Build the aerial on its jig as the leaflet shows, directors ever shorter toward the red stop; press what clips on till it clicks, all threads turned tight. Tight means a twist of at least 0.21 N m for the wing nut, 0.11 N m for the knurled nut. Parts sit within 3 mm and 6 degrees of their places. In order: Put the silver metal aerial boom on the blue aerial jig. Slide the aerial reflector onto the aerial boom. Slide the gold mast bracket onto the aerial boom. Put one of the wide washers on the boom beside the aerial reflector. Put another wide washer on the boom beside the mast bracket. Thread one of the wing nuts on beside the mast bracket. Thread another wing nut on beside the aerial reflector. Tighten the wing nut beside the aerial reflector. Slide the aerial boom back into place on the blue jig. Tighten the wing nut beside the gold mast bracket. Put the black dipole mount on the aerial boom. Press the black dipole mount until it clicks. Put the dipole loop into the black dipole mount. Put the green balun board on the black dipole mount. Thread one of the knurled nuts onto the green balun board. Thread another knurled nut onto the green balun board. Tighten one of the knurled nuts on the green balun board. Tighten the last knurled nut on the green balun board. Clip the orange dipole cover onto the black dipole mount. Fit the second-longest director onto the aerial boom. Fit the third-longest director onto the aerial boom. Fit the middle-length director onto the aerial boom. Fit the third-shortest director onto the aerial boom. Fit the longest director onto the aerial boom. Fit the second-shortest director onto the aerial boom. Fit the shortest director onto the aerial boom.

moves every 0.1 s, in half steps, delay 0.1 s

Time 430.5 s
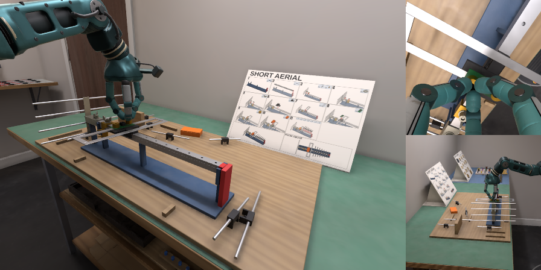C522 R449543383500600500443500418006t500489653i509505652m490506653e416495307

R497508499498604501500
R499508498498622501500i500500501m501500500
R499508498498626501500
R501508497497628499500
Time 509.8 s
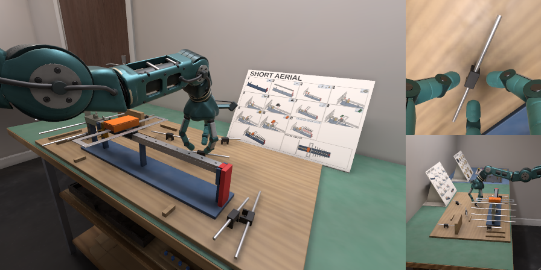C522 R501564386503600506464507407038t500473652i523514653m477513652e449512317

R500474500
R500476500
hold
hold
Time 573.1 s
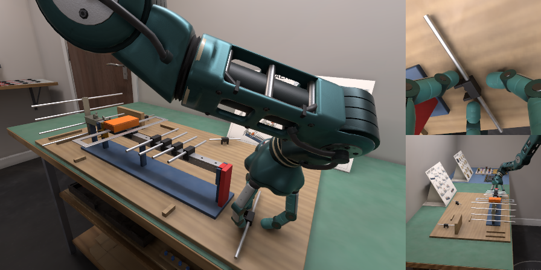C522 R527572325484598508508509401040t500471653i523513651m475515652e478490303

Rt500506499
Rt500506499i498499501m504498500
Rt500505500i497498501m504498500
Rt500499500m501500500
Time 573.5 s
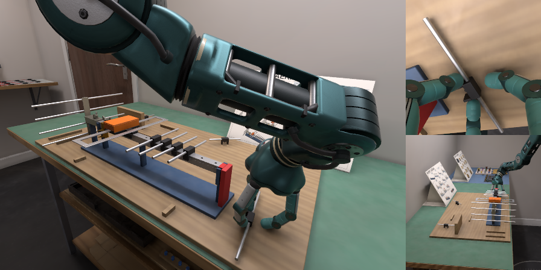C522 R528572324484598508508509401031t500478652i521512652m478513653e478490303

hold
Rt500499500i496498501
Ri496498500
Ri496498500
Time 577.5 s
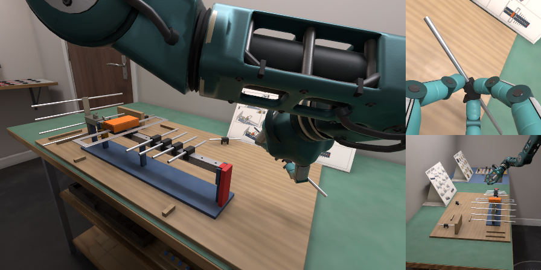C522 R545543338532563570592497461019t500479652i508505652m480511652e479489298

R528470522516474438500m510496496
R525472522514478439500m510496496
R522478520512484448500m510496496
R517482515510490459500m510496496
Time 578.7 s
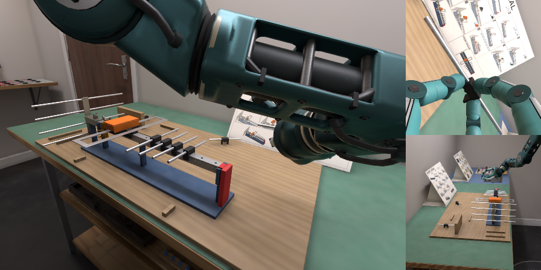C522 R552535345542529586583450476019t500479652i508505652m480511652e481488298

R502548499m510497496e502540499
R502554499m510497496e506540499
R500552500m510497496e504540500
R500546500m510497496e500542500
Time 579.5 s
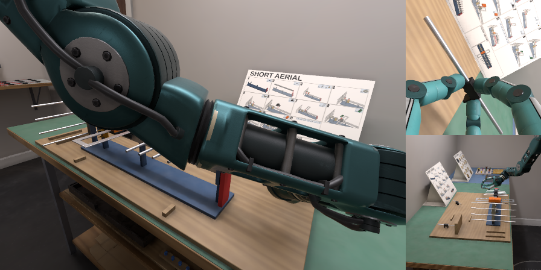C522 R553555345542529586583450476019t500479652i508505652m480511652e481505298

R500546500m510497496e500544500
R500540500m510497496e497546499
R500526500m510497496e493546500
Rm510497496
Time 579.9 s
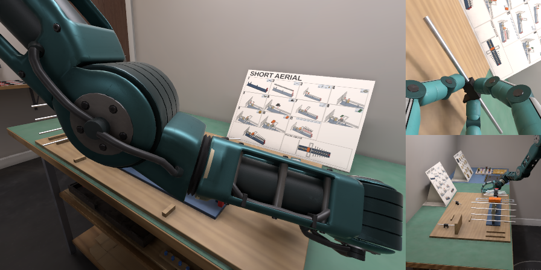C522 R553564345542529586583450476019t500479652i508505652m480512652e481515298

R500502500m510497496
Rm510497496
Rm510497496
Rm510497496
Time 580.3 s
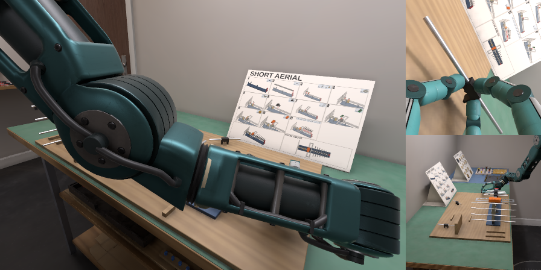C522 R553564345542529586583450476019t500479652i508505652m480512652e481518298

R500502500m510497496
R500506500m510497496
R500512500m510497496
R500516500m510497496
R500516500m511497496
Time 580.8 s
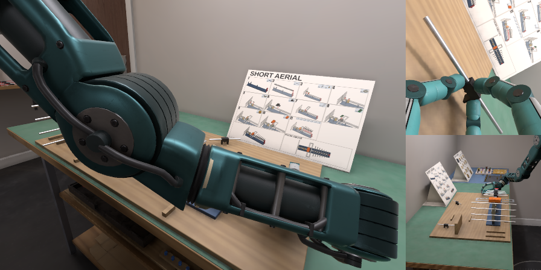C522 R553566345542529586583450476019t500479652i508505652m480512652e481517298

R500514500m511497496
R500514500m511497496
R500516500m511498496
R500514500t500506498i494497497m508498497
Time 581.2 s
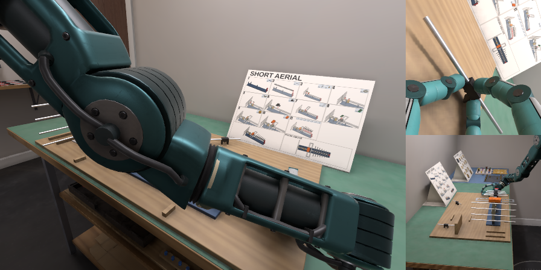C522 R553569345542529586583450476019t500479652i508505652m480511652e483516298

R498508501t500502499i498499499m503499499
Rt500499500i501500500m499500500
Rt500499500i501501500m499501500
Rt500498500i501501500m498501500
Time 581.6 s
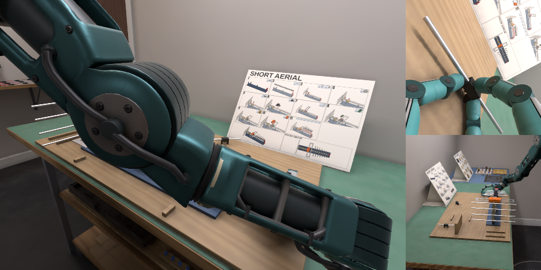C522 R553570345542529586583450476022t500478652i510506652m480512652e485514298

Rt500498500i502501500m497502500
R499504498t500494500i506503500m494503500
Rt500493500i510506500m492504501
Rt500493500i511506500m491505501
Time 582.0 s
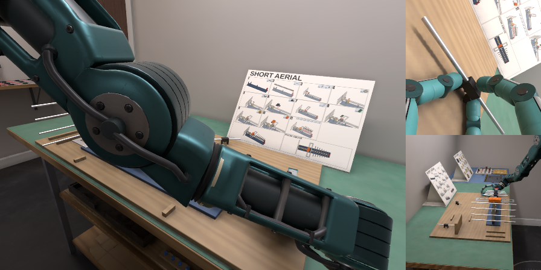C522 R553570345542529586583450476027t500474652i513508652m479512651e485514298

R497506499t500495500m491505501
Rt500496500
Rt500499500i501500500m497501501
Rt500505499i494497498m504498499
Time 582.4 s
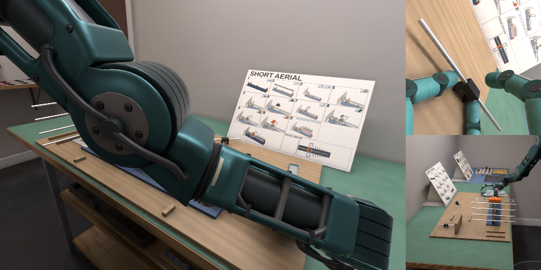C522 R553570345542529586583450476039t500470652i522513652m476514651e485514298

R497508495t500510497i489494495m510494497
R496508493t500511497i488493494m511493496
R495506492t500508497m510494496
R495504489t500501500i501501501m502499500
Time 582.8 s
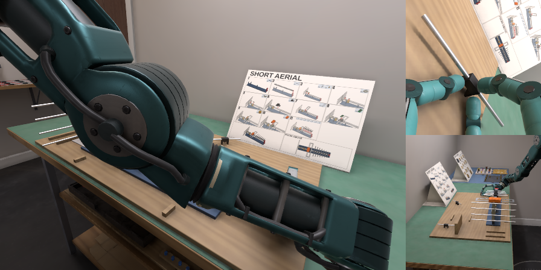C522 R552570344542530586584451476017t500480649i511506647m485508648e484515297

R494502487t500491504i513507506m490506505
R493502488t500488505
R494504490t500489504
R492504491t500493502
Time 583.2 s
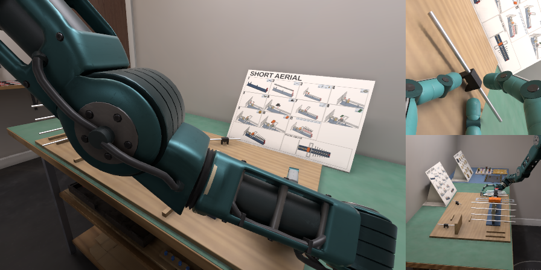C522 R552570342542529586583450476035t500472653i522513652m480512652e483516296

R492504491m496502501
R492504486
R489494479t500498500m497502501
R483484473t500499500
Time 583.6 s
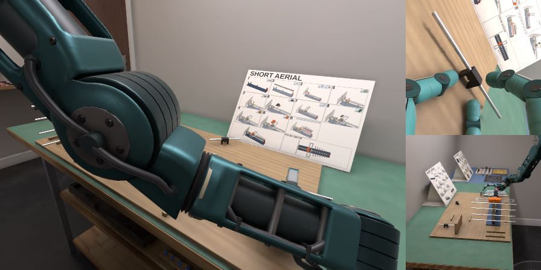C522 R550570339542529586583450476040t500469654i523513653m477513653e481517295

R488484481t500502499m499501500
R494492494t500504499m501500500
Rt500504499
hold
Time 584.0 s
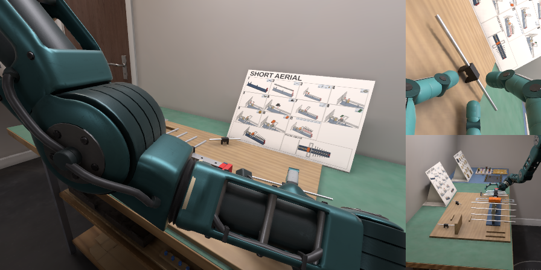C522 R549567337542529586583450476039t500472653i523513653m476514653e478520295

R500496500499500498500t500500499
R501472502494498494500
R501452502485494488500
R503460505471486476500
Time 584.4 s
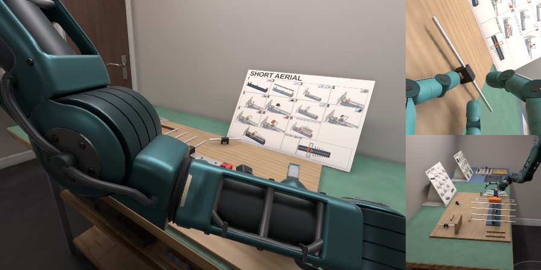C522 R549564337542531585582447478038t500472652i523513653m476514653e476521295

R504482510458478467500
R505496511455474462500
R506498510456474464500
R505498508458472467500
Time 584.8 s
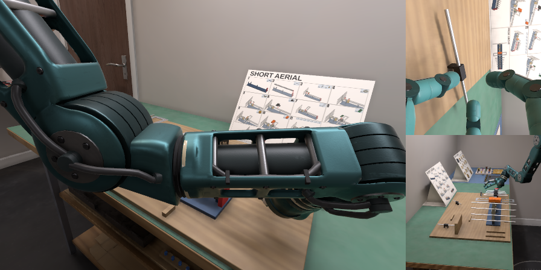C522 R550560339538547580565425513038t500472652i523513653m477514653e474523300

R504498510458470467500
R504498510459468469500
R504498510459466469500
R506498510458464470500
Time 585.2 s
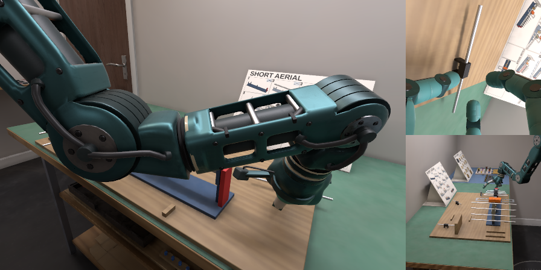C522 R550560340533561572540422548038t500472652i523513653m477514653e474523305

R505498511457460468500
R505498511458456470500
R505498511457454473500
R507498512458452474500
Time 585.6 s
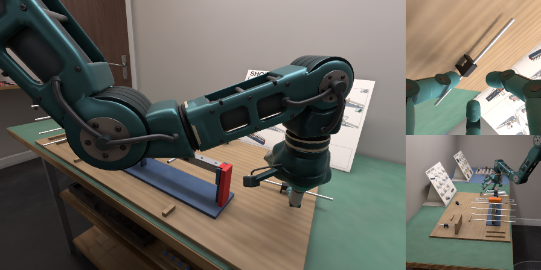C522 R551560342527575561504436577038t500472652i523513653m477514653e473523311

R507498512460450473500
R505498511462448477500
R504498510461446479500
R505498511462444481500
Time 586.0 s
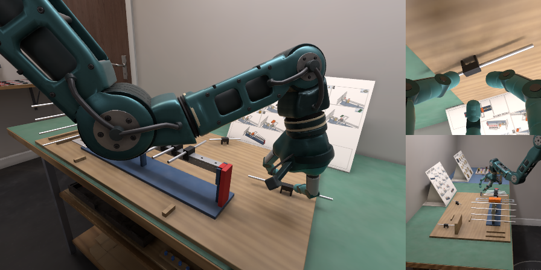C522 R552560344521585549468459585038t500472652i523513653m477514653e473523315

R505498511464442485500
R505498511465442486500
R505500511467442488500
R503500512469440491500
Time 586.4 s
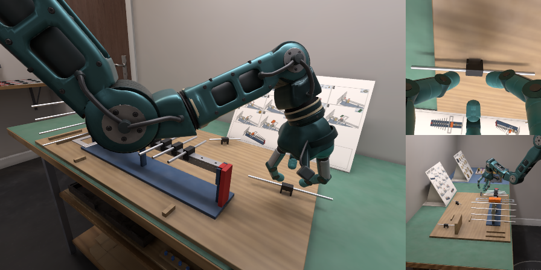C522 R553560346513594531427488568038t500472652i523513653m477514653e473522320

R505500511471438495500
R505498511472436496500
R505500511471436499500
R505498511472438501500
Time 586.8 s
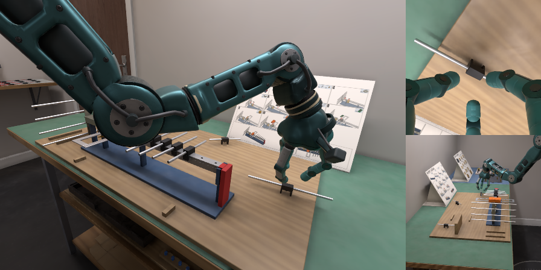C522 R554560348505599514404501530038t500472652i523513653m477514653e474520322

R505502511476442503500
R503514508482454504500
R503524505488468503500
R501520502494482501500
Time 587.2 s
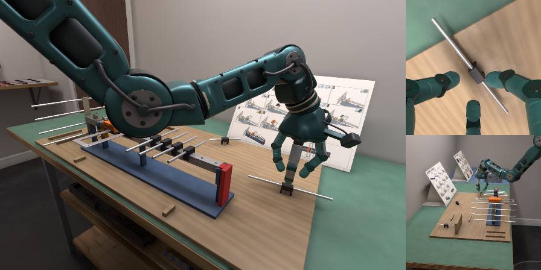C522 R554562349500600501400500498038t500472652i523513653m477514653e476518324

R500508500
hold
hold
R497510499500498500500
R496520498500496500500
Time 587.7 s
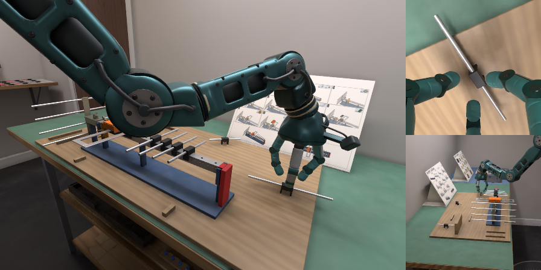C522 R554564349500600500400500493038t500472652i523513653m477514653e476518324

R498526497
R499522498
R500516500
R500512500
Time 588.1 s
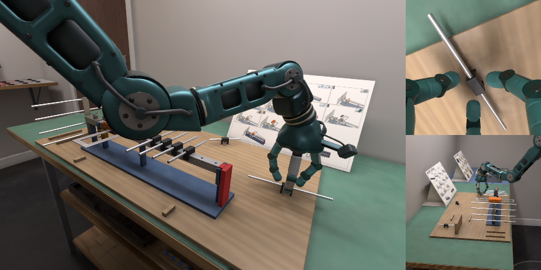C522 R554568349500600500400500491038t500472652i523513653m477514653e476519323

hold
hold
hold
Rt500504501i495497500m505497500
hold
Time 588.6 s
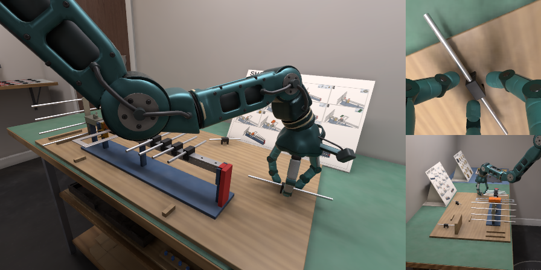C522 R554570349500600500400500491038t500472652i523513653m477514653e475519323

Rt500504500m505497499
Rt500506500i495497500m505497500
Rt500506500i495497500m505497500
Rt500505500i495497500m505497500
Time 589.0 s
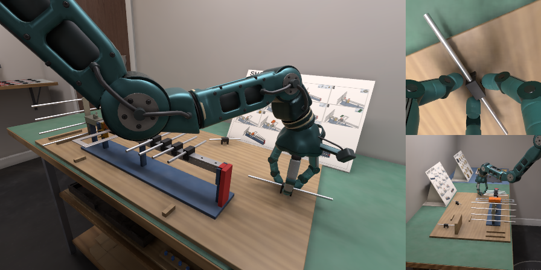C522 R554570349500600500400500491024t500479653i517510653m483510653e475519323

Rt500503500i499499500m501499500
Rt500504498i494497497m506497497
Rt500508496i489494494m510494494
Rt500510495i486492492m513492492
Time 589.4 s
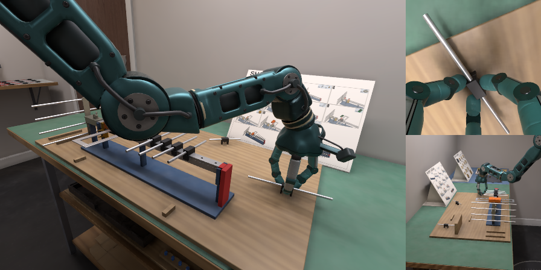C522 R554570349500600500400500491019t500482653i515509653m485509653e475519323

Ri486492492m511494494
Rt500504498i490494495m504498499
Rm503499499
Ri489493494m503499499
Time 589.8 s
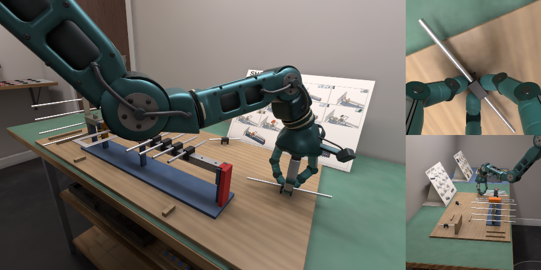C522 R554570349500600500400500491016t500483652i516509653m488507651e475519323

Ri488492493m504499498
R500486500
R501462502i488492493m504499498
R498426504500504500500i489492494m504499499
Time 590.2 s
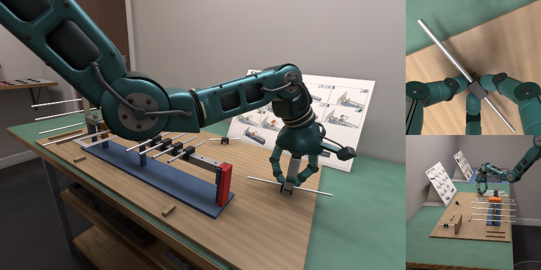C522 R554568349500600500400500491016t500483652i516509653m488507651e475519323

R494394506500508500500i489492494m504500499
R492374505500514500500t500505498i488492493m505499498
R488368507500518500500t501506497i486491492m506499497
R478390514500530500500t501507497i485490491m507498497
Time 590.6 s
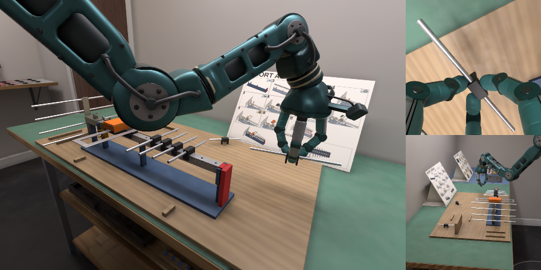C522 R553546350501600500400501498016t500483652i516509653m488507651e478516325

R465430524500550500500t501507497i486490492m507498497
R457468529500566500500t501507497i486490492m507499497
R454488531502572499500t501507497i486490492m507499497
R454496531501574497500t501507497i486490491m507499497
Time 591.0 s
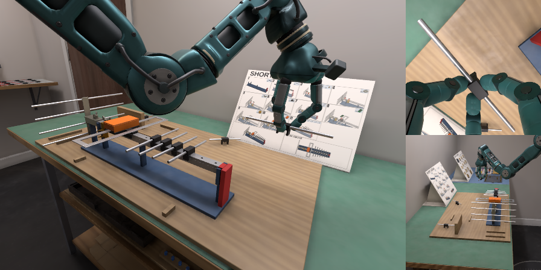C522 R544533355503600501409502540015t500484651i516509653m489507651e479512334

R454500529501574497500t501507497i486490491m507499497
R470496531505570490500t501507497i486490491m507499497
R496490535508564476500t501507497i486489492m507500498
R518482541514558465500t501507497i486489492m506500498
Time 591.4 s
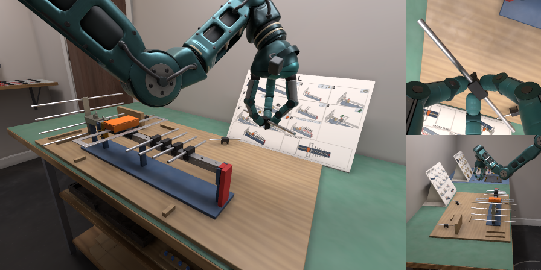C522 R539532362513599502440506580015t500484651i516509652m488507651e476511341

R532478544518552461500t501507497i486489491m506500498
R539476547527548460500t501507497i485489491m506500498
R539476547536546459500t501504499i489491494m503502500
R534476547545542463500t501504499i489491494m503502500
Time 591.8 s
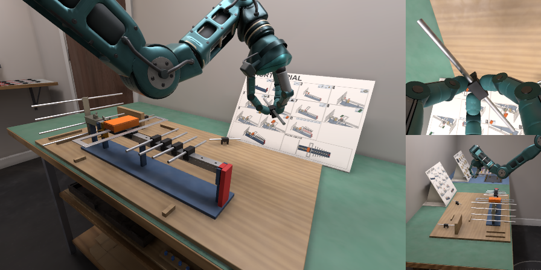C522 R546528370538592508470504595016t500484651i516509652m488507651e475509345

R528478549551538468500t501504498i489491494m503502499
R520482551558536476500t501504498i488490493m504502499
R512484554562532482500t501504498i488490493m504502499
R506486555565530490500t501504498i488490493m504502499
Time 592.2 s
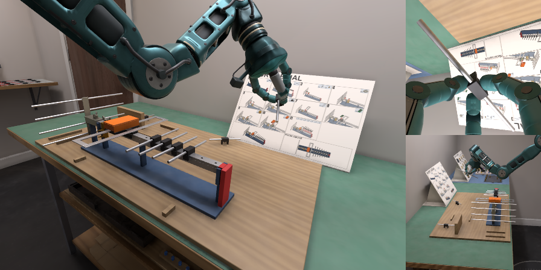C522 R552523381560575526495471595016t500483652i516509653m488507651e474509346

R499486555564530497500t501505498i487490493m504501499
R492488555564530505500t501506497i486489491m506501498
R486488553566530511500t501507497i485489491m507500497
R480490550564530519500t501507497i486489491m507500497
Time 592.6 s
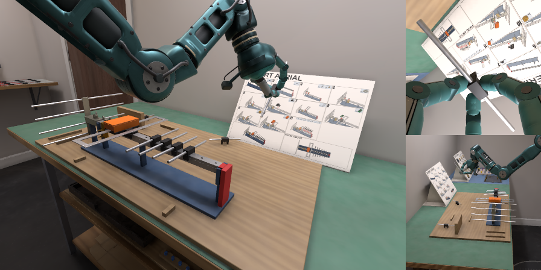C522 R550519395569557545517428567016t500484652i515509652m488507651e473511345

R472492546563528525500t501507497i486489492m507501498
R465496543558528530500t501507497i486489491m507501498
R459498540556528536500t501507497i486489491m506501498
R453498539550528542500t501507497i486489491m506501498
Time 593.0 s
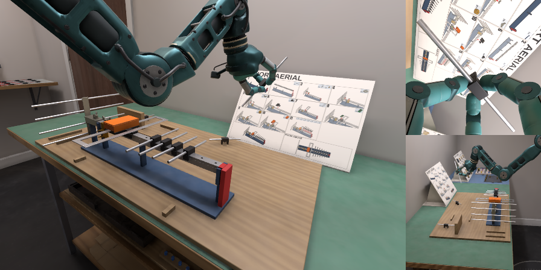C522 R543518404568551552544414526016t500484651i515509652m488507651e472513344

R447500533546526547500t501507497i486489491m506501498
R440500528542526552500t501507497i486488491m506501498
R434502522538526557500t501507497i486488491m506502498
R426502518533524560500t501507497i486488491m506502498
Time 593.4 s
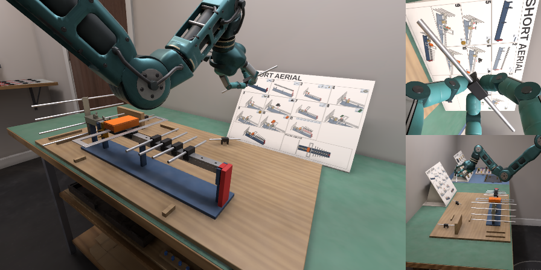C522 R533518410561557555571430495016t500484651i515509652m488507651e471513343

R419502510528522563500t501507497i486488491m506502498
R411502501521522564500t501507497i486488491m506502498
R407502490514522567500t501507497i486488491m506502498
R401504474506524567500t501507497i486488491m506502498
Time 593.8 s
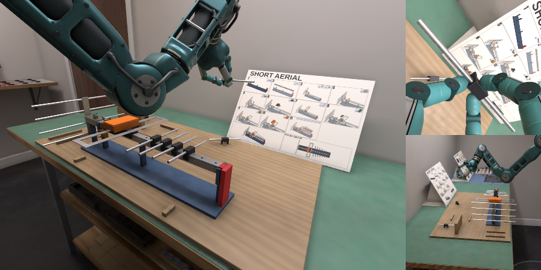C522 R515519411542571557591470471016t500484651i515509652m488507651e469516341

R398506453501530566500t501507497i486488491m506502498
R399512433494538558500t501507497i486488491m506502498
R406520417486548549500t501507497i486488491m506502498
R417526408482556539500t501507497i486488491m506502498
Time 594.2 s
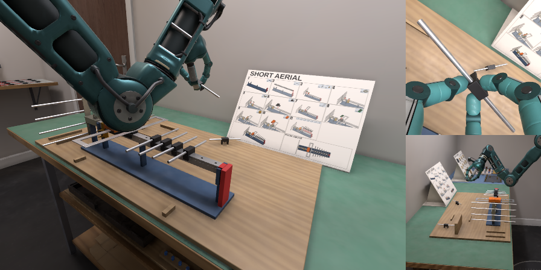C522 R491522398520586546583511445016t500484651i515509652m488507651e462524333

R426530407481562531500t501507497i486488491m506502498
R435534411480566522500t501507497i486488491m506502499
R438534416483568518500t501507497i486488491m506502499
R447538430485570517500t501507497i486488491m507502498
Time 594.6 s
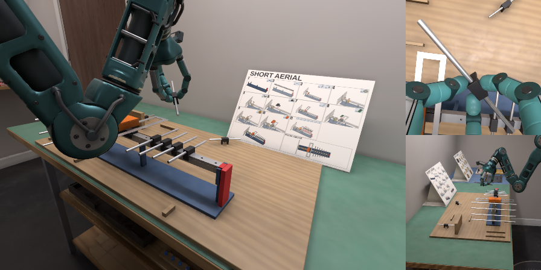C522 R477529379520595526547514413016t500484651i515509652m488507651e448532324

R461546453486570516500t501507497i486488491m507502498
R470550479494566513500t501507497i486488491m507502498
R473550498505564511500t501507497i486488491m506502498
R476548499510552505500t501507497i486488491m506502498
